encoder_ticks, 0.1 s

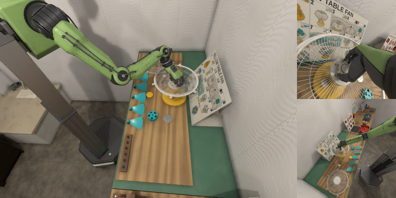R joints 15 37 76 -89 87, 462 -533 165, 4 2 -100, -9 -100 -2, 43, tips 16 16 125, 24 77 125, 6 71 125, -10 40 59. Torso joints 929. Base. Camera -152 -857 887, 44 42 -79, 62 -78 -7
2216,2468,2917,1033,3035,43,16,16,125,24,77,125,6,71,125,-10,40,59,929,0,0,2048

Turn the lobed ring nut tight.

2214,2468,2921,1028,3039,29,16,36,121,23,68,124,5,61,122,-10,41,57,929,0,0,2048
